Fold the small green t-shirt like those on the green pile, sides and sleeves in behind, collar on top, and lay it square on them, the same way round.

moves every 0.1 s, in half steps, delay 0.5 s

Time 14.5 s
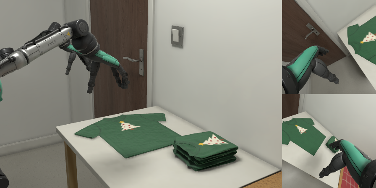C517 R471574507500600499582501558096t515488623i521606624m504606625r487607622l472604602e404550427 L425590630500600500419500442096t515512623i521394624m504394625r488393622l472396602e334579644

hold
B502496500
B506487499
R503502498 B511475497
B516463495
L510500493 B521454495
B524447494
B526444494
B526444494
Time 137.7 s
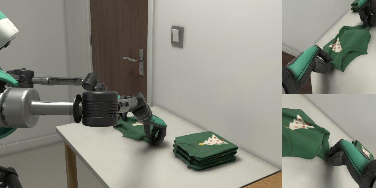C517 R512643549498600505578499562000t516539625i522552626m503549625r487547622l472549609e474572451 L476638597513599501406513469003t515464624i522447626m504444625r487452622l472451609e364597610

L500508500t502476489i498513494m501504497r500495500l499494501
L501508502t500498497i499493499m500491499r500485500l498484502
Lt500515500i500480499m500483500r500477500l500478501
Lt500519500i499480499m500483500l502479499
L503502500t500520501i499481499m500486500r501491499
Lt500508500i499488499m500491500r501494499l501494499
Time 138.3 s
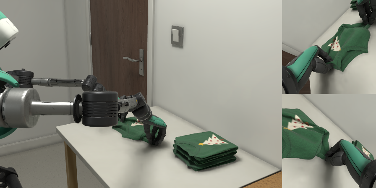C517 R512643549498600505578499562000t516539625i522552626m503549625r487547622l472549609e474572451 L475640597513599501406512469003t515464624i521447626m504444625r487452622l472451609e364598610

L503500500t500501500i499492499
Lr500497500
L504500502i500503501m500499501
Li501506502m500501501
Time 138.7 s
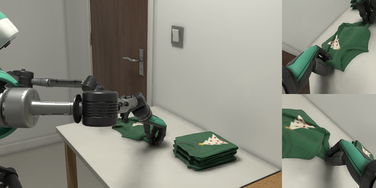C517 R512643549498600505578499562000t516539625i522552626m503549625r487547622l472549609e474572451 L475641597512599501406512469034t515477624i521429625m504427625r487429622l472427610e364598610

Li501506501
L501500502m500502500
L501498502m500502500
L501490502500506503500i500502500m500502500
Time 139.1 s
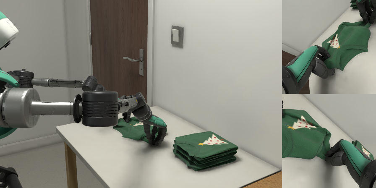C517 R512643549498600505578499562000t516539625i522552626m503549625r487547622l472549609e474572451 L476641597512599501406512469046t515481624i520419624m504421625r488425622l473423609e364598610

L501478502500514503500m500502500
L500470500498522501500i500501500
L498466497497526502500i500499500
L498464494496528505500
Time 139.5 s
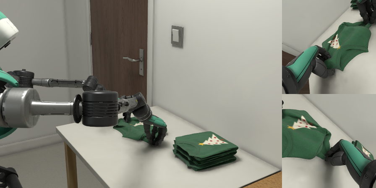C517 R512643549498600505578499562000t516539625i522552626m503549625r487547622l472549609e474572451 L476641598513599501406512469042t515481624i521425625m504423625r488425622l473423609e364598610

L498466494496528505500
L497472492498528504500
L496478491498526504500e505484504
L495484489498522504500
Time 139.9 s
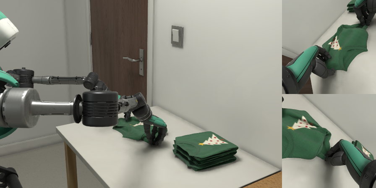C517 R512643549498600505578499562000t516539625i522552626m503549625r487547622l472549609e474572451 L476636598511599498403510480040t515481624i521427625m504425625r488425622l473423609e364595611

L496488491498518504500
L498494494498512501500
hold
hold
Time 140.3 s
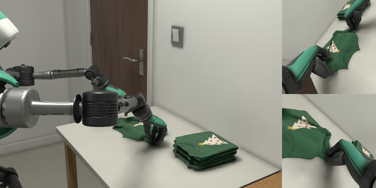C517 R512643549498600505578499562000t516539625i522552626m503549625r487547622l472549609e474572451 L475629596506600494400507503041t515481624i521426625m504425625r488425622l473423609e365591612

hold
L503500493503504500500
L504502485504510499500
L504502478504516499500
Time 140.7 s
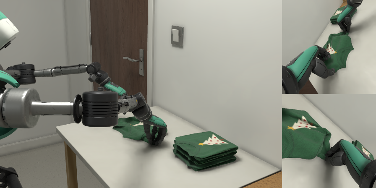C517 R512643549498600505578499562000t516539625i522552626m503549625r487547622l472549609e474572451 L474627594504600493401505512041t515481624i521426625m504425625r488425622l473423609e366591612

L504504475506518498500
L504504475508522497500
L503508473509524499500
L504512475509524499500
L505514476508526497500
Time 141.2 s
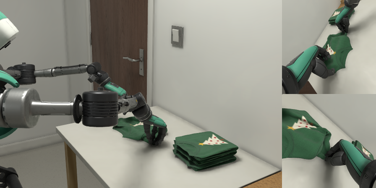C517 R512643549498600505578499562000t516539625i522552626m503549625r487547622l472549609e474572451 L475627591504600495402505519041t515481624i521426625m504425625r488425622l473423609e367591611

L505518479508526497500
L502520482510526497500
L499524486510524497500
L502524489508524497500
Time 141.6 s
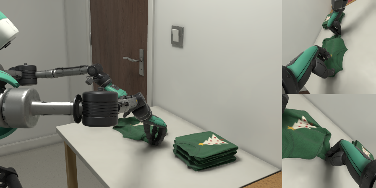C517 R512643549498600505578499562000t516539625i522552626m503549625r487547622l472549609e474572451 L476629587505600500406505533041t515481624i521426625m504425625r488425622l473423609e370592610

L501524492506522498500
L501524494506520498500
L500522497506518498500
L500520497506514498500
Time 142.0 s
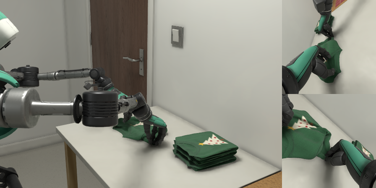C517 R512643549498600505578499562000t516539625i522552626m503549625r487547622l472549609e474572451 L476633583508599506415504553041t515481624i521426625m504425625r488425622l473423609e372594609

L499516498
L500512500
L501510502
L500510500e500496500
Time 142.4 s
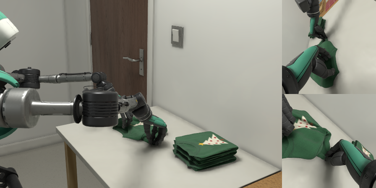C517 R512643549498600505578499562000t516539625i522552626m503549625r487547622l472549609e474572451 L477639581511599510425502566041t515481624i521426625m504425625r488425622l473423609e373596607

L500508500
hold
Lt500500501
hold
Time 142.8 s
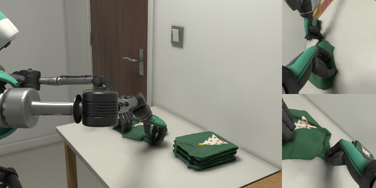C517 R512643549498600505578499562000t516539625i522552626m503549625r487547622l472549609e474572451 L477641581512599511427501568041t515481624i521426625m504425625r488425622l473423609e373597607

hold
Lt500499500m500501500r500501500
Lt500494500i500505500m500505500r500505500l500504500
hold
